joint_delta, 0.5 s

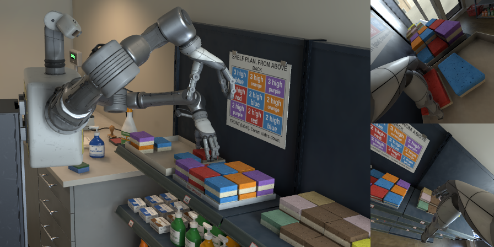R joints 143 102 -106 140 98 -77 64, 466 -313 417, 0 0 -100, 100 0 0, 104, tips 9 -10 133, 25 112 135, 7 113 135, -11 113 131. L joints 48 54 -39 90 96 -72 -47, 670 268 39, 2 1 -100, -16 99 0, 104, tips 9 11 133, 25 -111 135, 6 -108 136, -11 -106 131. Torso joints 920. Base. Camera -85 -1800 733, 30 92 -25, 95 -30 3

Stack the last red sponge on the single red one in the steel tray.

R500500500499500500499500 L544515492612488501644482t500490503i500507502m500503500r500503500 B500500500
